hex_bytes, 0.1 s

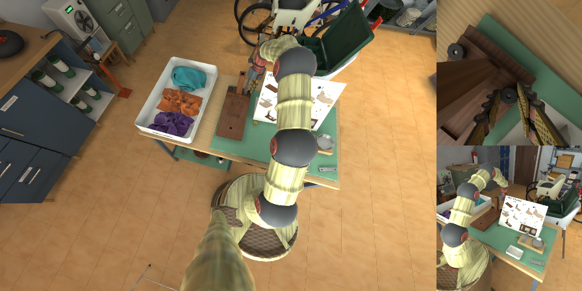R 207 795 704, -13 99 -5, 88 14 46, 30. Base. Camera 1678, 0 93 36, 100 0 0

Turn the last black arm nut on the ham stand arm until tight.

8008008007FA7F5978B24800800800
